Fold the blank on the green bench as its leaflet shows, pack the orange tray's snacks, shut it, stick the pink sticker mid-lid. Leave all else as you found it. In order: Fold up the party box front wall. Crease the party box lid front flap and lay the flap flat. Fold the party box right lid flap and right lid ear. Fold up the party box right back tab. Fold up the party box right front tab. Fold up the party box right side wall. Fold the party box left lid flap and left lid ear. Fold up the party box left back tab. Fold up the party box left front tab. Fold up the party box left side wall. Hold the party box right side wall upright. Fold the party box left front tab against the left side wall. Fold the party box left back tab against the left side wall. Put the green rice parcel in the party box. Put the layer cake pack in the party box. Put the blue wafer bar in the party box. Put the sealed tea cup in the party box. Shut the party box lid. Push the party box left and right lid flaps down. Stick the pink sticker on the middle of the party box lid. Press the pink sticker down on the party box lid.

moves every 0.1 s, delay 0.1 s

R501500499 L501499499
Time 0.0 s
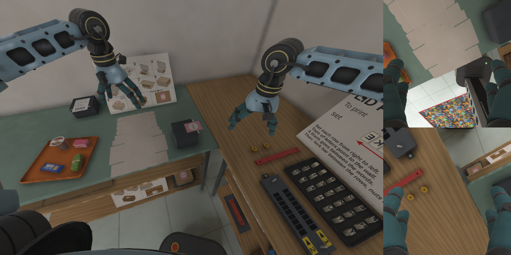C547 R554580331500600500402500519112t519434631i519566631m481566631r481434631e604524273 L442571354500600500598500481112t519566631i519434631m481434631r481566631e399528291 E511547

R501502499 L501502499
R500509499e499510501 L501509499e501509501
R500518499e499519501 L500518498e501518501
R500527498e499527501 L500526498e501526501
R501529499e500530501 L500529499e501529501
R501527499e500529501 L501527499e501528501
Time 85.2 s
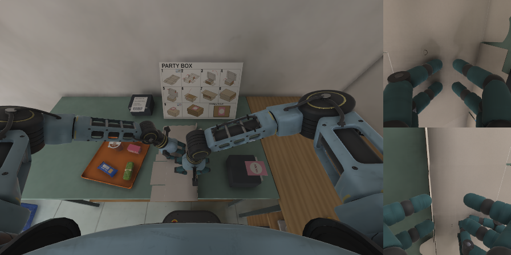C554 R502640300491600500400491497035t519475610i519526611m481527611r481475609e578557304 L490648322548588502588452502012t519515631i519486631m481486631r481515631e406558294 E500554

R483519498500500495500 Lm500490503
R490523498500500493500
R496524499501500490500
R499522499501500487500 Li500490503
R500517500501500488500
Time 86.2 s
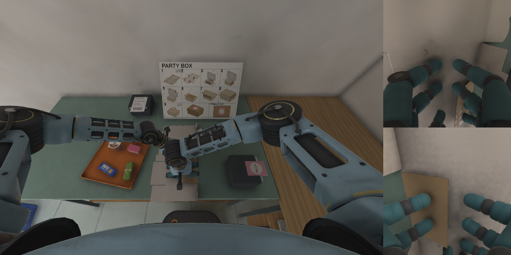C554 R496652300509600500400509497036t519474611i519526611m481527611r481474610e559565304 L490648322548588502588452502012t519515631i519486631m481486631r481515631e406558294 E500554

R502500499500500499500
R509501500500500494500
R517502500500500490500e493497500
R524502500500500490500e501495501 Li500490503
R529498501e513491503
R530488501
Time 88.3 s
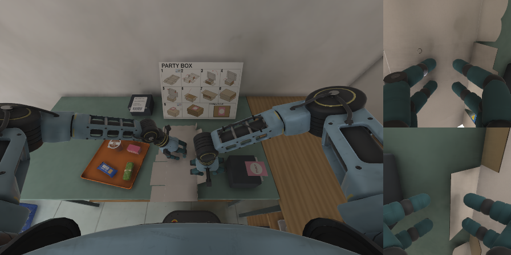C554 R521641300510599500401510497036t519474611i519526611m481527611r481474610e583553303 L491644322546589501589454502022t519515631i519477634m481476635r481515631e406556293 E500554

R490477527499500518500 L452467508500501517500m500509497e485470491
R492476538499500518500 L450467509499501518500i500506498e487469490
R494477544499501518500 L452469509499501517500
R495477545500501518500 L465477506499501513500i500502499m500502499
R495478543500501517500
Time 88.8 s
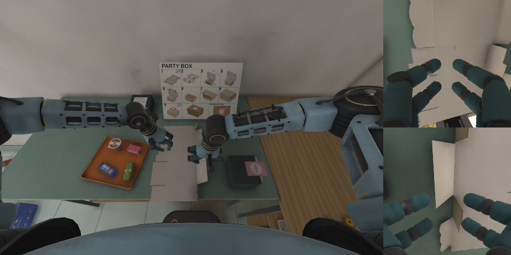C554 R515632311486599499401486497036t519474611i519526611m481527611r481474610e594550299 L473632325526597501596474501014t519515631i519484632m481484632r481515631e400544289 E500554

R496484531501501513500 L492494500
R498491517
hold
hold
hold
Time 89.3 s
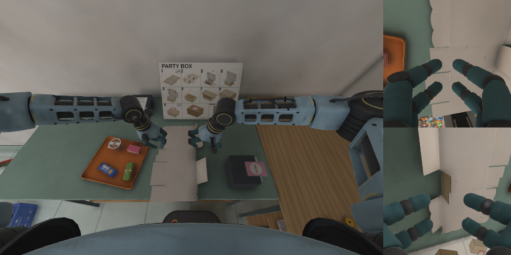C554 R514627322470595499405470498036t519474611i519526611m481527611r481474610e598551296 L467629326520598500598480501013t519515631i519485631m481485631r481515631e398542288 E500554

hold
hold
hold
R500500498
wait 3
Ri500500501
Rt500495507i500505507m500505506r500495507
Rt500483516i500517516m500517516r500482516
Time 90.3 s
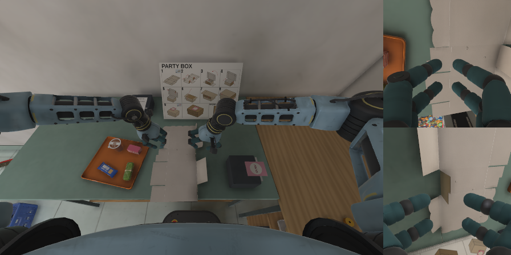C554 R514627322470595500405470498037t519474611i519526611m481527611r481474611e598551296 L467629326520598500598480501013t519515631i519485631m481485631r481515631e398542288 E500554

Rt500470519i500531519m500531519r500469520
Rt500467513i500531515m500530515r500469515
Ri500526507m500525507r500475507
Rm500514501r500486501
Rt500496500
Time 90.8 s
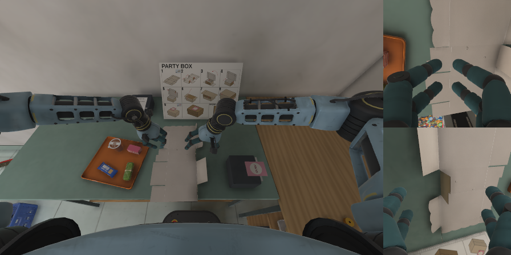C554 R513627322470595500405470498110t519436631i519562632m481562632r481438632e598551296 L467629326520598500598480501013t519515631i519485631m481485631r481515631e398542288 E500554

hold
hold
Lt500507502i500493502m500493502r500507502
Lt500524504i500476505m500476505r500524505
Lt500538503i500459503m500459503r500541503
Lt500543497i500455498m500455498r500544498
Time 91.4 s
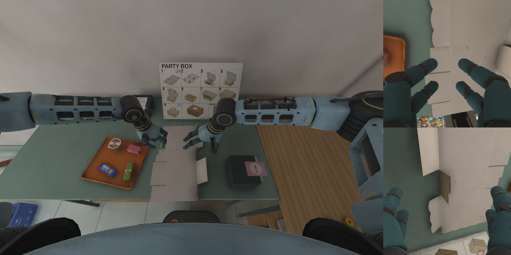C554 R514627322470595500405470498112t519434631i519566631m481566631r481434631e598551296 L467629326520598500598480501038t519529635i519474635m481474634r481527634e398542288 E500554

Lt500530495r500533495
Lt500516496r500518496
hold
hold
R499500501t500506500i500494500m500494500r500506500 L501508515t500494500i500505500m500505500r500494500
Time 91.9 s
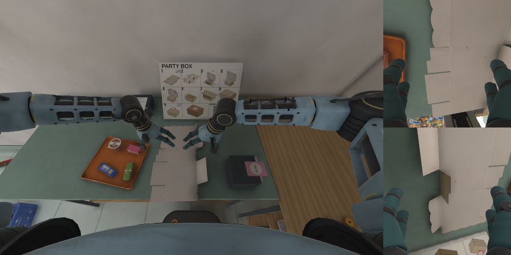C554 R514627322470595500405470498112t519434631i519566631m481566631r481434631e598551296 L467629326520598500598480501112t519566631i519435632m481435631r481565631e398542288 E500554

R497500503500500501500t500512500i500488500m500488500r500512500 L502517531500500499500t500488500i500511500m500512500r500488500
R495501504t500512500m500488500r500512500 L502523543500500498500t500488500i500511500
R495501505t500512500i500490499m500488500r500511500 L502525548t500489499i500510499m500511499r500490499
R495501505500500502500t500512500i500490499m500489500r500511500 L502526549501499497500t500489499i500510499m500510499r500490499
R495501505t500512500i500490500m500488500r500511500 L502526549t500489495i500510499m500511497r500489498
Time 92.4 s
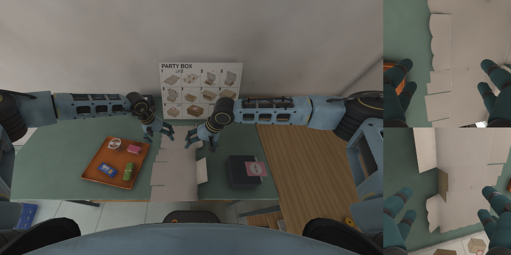C554 R512627324469595499405469498089t519449631i519554631m481552631r481447631e597551297 L468636340521598499598479501087t519551631i519447631m481448631r481553631e404547293 E500554

R495501505500500502500t500512500i500489500m500488500r500511500 L502526549t500487487i500511492m500512489r500488491
R495501505t500512500i500488500m500489500r500511500 L503524547502500498500t500483483i500513487m500515485r500486486
R494501505500500502500t500512500i500489500m500489500r500511500 L502518533t500486485i500517483m500516484r500484483
R494501505t500512500i500489500m500488500r500511500 Lt500492492i500514485m500513487r500487486
R494501505500500502500t500512500i500488500m500488500r500512500 L500503506t500496496m500505494r500494493
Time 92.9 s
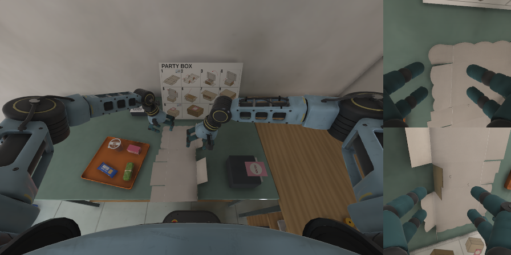C554 R510628326467594499406467499055t519467631i519538631m481536631r481463631e595553297 L469645358524597500597476501045t519529613i519467618m481469616r481532617e418557299 E500554

R495501504t500512500i500488500m500488500r500512500 Lm500503496r500496496
R495501505t500513500i500488500m500488500r500512500 Li500502499m500502499r500498499
R495502505501500502500t500506500i500487500m500487500r500513500 Lt500494497i500508497m500509496r500490496
R494502505t500505500i500488500m500494500r500511500 Lt500498499i500503499m500503499r500497499
R495501505500500502500i500494500m500494500r500506500 Lt500501500i500499499m500499499r500501499
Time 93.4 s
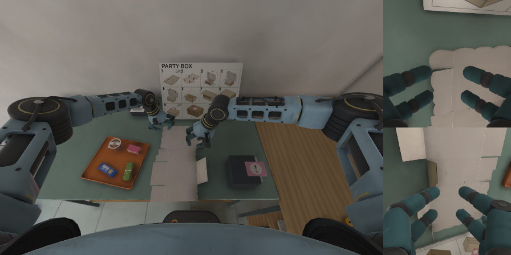C554 R507628329465594499406465498022t519483631i519521632m481519631r481480632e593554299 L469646359524597501597476501031t518524610i519476611m481476610r481524611e419558300 E500554

R495501505500500502500t500502499i500498499m500497499r500502499
R495501505t500506498i500493497m500491497r500507497 Lm500497501
R494501505t500501500i500498500m500498500r500502500
R494501505500500502500
R494501505i500501501
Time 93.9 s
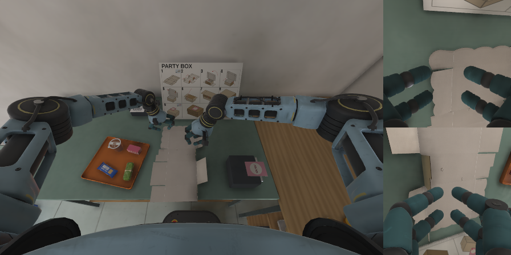C554 R505629331463593499407463498011t519487630i519514630m481513630r481487630e591555299 L469646359524597501597476501036t518526611i519474610m481474611r481526611e419558300 E500554

R495501505
R495501505501500502500
R495501505
R495501505501500502500
R495501505
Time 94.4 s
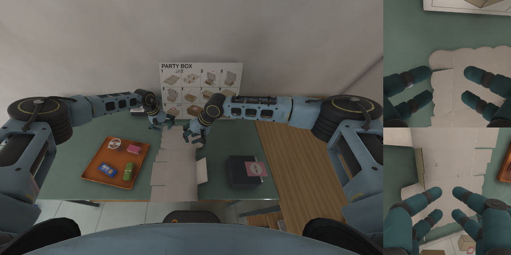C554 R503630334461592499408461498013t519486631i519515631m481514631r481486631e589557300 L469646359524597501597476501036t518526611i519474610m481474611r481526611e419558300 E500554

R495501505500501502500
R495501505
R495501505500500502500
R494501505
R494501505500500502500
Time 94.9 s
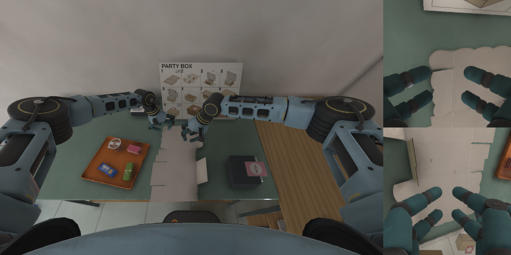C554 R500630336459591499409459499013t519486631i519515631m481514631r481486631e588558300 L469646359524597501597476501036t518526611i519474610m481474611r481526611e419558300 E500554

R495501505
R495502505500500502500
R495504505e493502502
R496514503e491506502
R498525502
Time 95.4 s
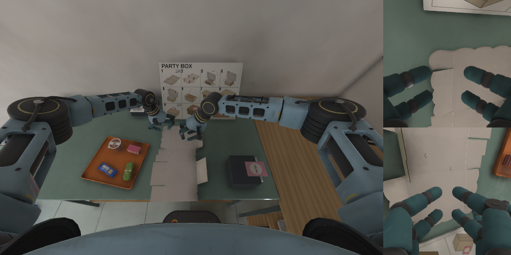C554 R498631339457590499410457499013t519486631i519515631m481514631r481486631e585559301 L469646359524597501597476501036t518526611i519474610m481474611r481526611e419558300 E500554

R500535499
R500537499
R501533498
R501526499
R501520499
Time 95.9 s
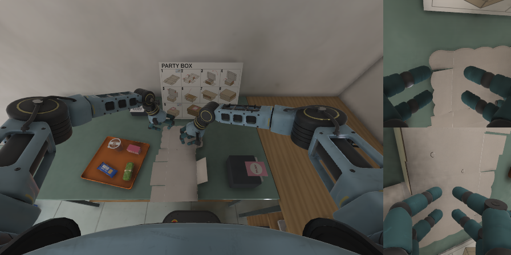C554 R498644339456590498410456499013t519486631i519515631m481514631r481486631e581565301 L469646359524597501597476501036t518526611i519474610m481474611r481526611e419558300 E500554

R501516499
R501511499
R500506498
hold
Rt500497501r500496501
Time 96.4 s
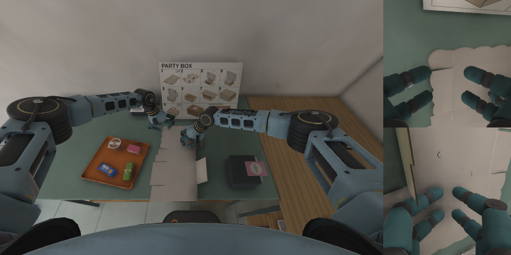C554 R498649340456590499410456498011t519488630i519515631m481514631r481488630e580569300 L469646359524597501597476501036t518526611i519474610m481474611r481526611e419558300 E500554

Rt500496501
Rr500495502
Rt500495502r500494502
Rt500494502r500493502
hold
Rt500494503r500493502 L499499499
Rt500494503r500492503
Rt500493503
hold
Rr500492503
Rt500493502
Rr500492502 L500507499499501500500
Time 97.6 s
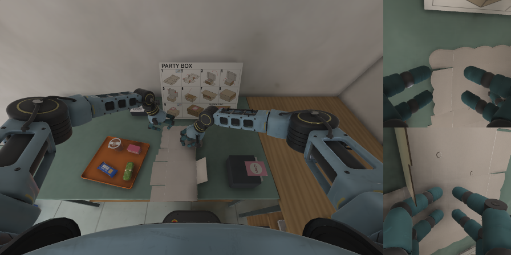C554 R498649340457590499410457498012t518487631i519515631m481514631r481487631e580569301 L469645359524597501597476501036t518526611i519474610m481474611r481526611e419558300 E500554

Rt500492502r500491502 L500519499499503499500
L500526499499503499500
L500524499
Rr500491503 L502516500
Rt501492503 L505508499
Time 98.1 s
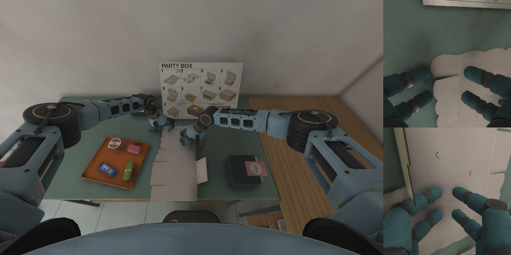C554 R498649340456590499410456498013t518486631i519515631m481514631r481486630e580568300 L469653359525597499597475499036t518526611i519474610m481474611r481526611e422563300 E500554

L508503499
L510502499i500499501
L510498499m500499501
L508492500m500499501
L508487499499501500500
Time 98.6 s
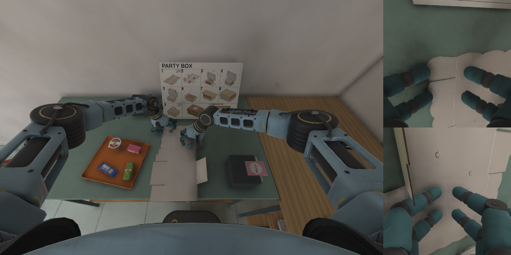C554 R498649340457590499410457498013t519485631i519515631m481514631r481485631e580568301 L471653359525597499597475499037t518526611i519473611m481474611r481526611e424564301 E500554

L509484499498500500500
L511483499
L513485499498499499500i500502498m500501499
R500505499500500501500t500493502 L515488499498499499500i500503498e509493505
L518491499498499499500i500503497
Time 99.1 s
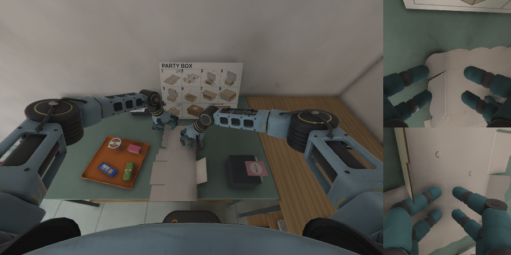C554 R498648340457590499410457499013t519485631i519515631m481514631r481485631e580568301 L474647360525597498597475500038t518526611i519472612m481473611r481526611e424561302 E500554

L519494499498499500500
L519497499499499500500
L519500500499498500500i500499501
L517503500
L517506500500498502500i500498502
